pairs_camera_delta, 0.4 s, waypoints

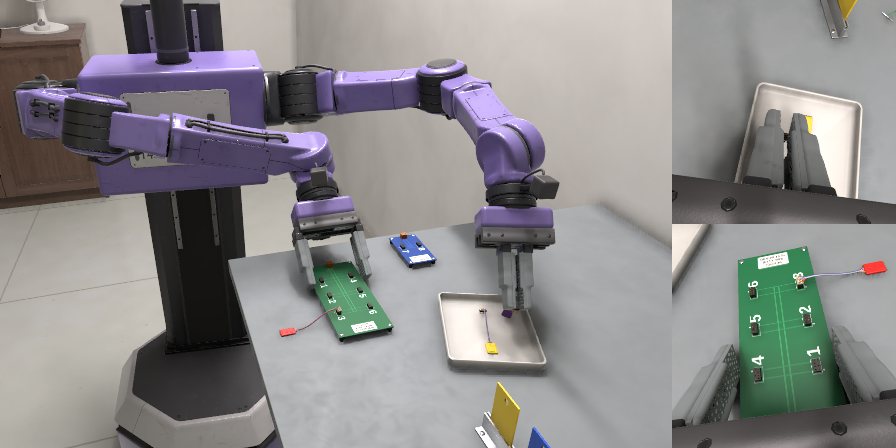R 3 79 899, 23 91 -35, -95 14 -28, 79. L 238 101 767, -2 97 -23, -100 -2 2, 9. Camera 519, 1 -88 -48

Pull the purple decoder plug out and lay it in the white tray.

R: position x=+0 y=+10 z=+3 rotation rx=+1.2 ry=-0.2 rz=+0.4 grip=-10 | L: position x=-1 y=+51 z=-6 rotation rx=-0.1 ry=+0.0 rz=-0.1 grip=-9
